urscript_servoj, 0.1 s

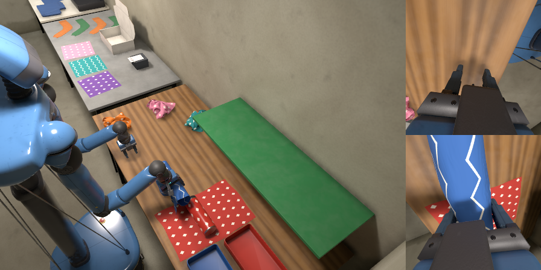R joints 13 2 126 4 -108 -100, 471 -286 132, 35 0 -94, 94 -1 35, 76. L joints -21 -6 123 -3 -111 -70, 382 108 59, 12 0 -99, -99 1 -12, 48. Torso joints 672. Base. Camera 139 -1033 1348, 38 58 -72, 85 -53 2
servoj([0.2183, 0.0333, 2.2031, 0.0773, -1.8903, -1.7456]) # right
rq_move(50) # right
servoj([-0.3722, -0.1105, 2.1473, -0.0474, -1.9295, -1.2229]) # left
rq_move(125) # left
set_torso([0.672])
set_base([0.000, 0.000, 0.0000])

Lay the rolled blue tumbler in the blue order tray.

servoj([0.2378, 0.0320, 2.2074, 0.0845, -1.8953, -1.7595]) # right
rq_move(71) # right
servoj([-0.3740, -0.1196, 2.1465, -0.0427, -1.9312, -1.2193]) # left
set_base([0.000, 0.000, 0.0001])
